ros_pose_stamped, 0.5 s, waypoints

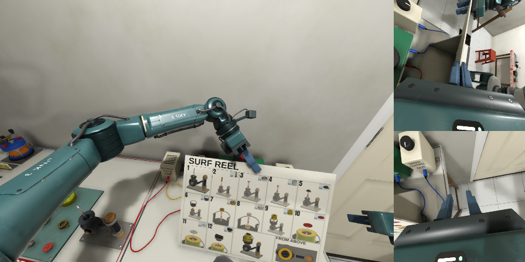R 404 -429 129, 53 2 -85, 4 -100 0, 32. L 443 -111 256, -39 -65 -65, -87 3 50, 3. Base. Camera 117 13 592, 82 12 -56, 15 -99 0
right_pose: {position: {x: 0.4040, y: -0.4290, z: 0.1293}, orientation: {x: -0.961, y: -0.017, z: -0.276, w: 0.007}}
right_gripper: {position: 0.0317}
left_pose: {position: {x: 0.4428, y: -0.1113, z: 0.2559}, orientation: {x: 0.695, y: -0.584, z: 0.066, w: 0.414}}
left_gripper: {position: 0.0028}
base: {forward: 0.0000, left: 0.0000, turn_left: 0.000}

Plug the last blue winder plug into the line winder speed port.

right_pose: {position: {x: 0.4034, y: -0.4299, z: 0.1300}, orientation: {x: -0.961, y: -0.017, z: -0.276, w: 0.007}}
left_pose: {position: {x: 0.4428, y: -0.1113, z: 0.2559}, orientation: {x: 0.696, y: -0.582, z: 0.068, w: 0.415}}
left_gripper: {position: 0.0303}
base: {forward: -0.0003, left: 0.0001, turn_left: 0.000}
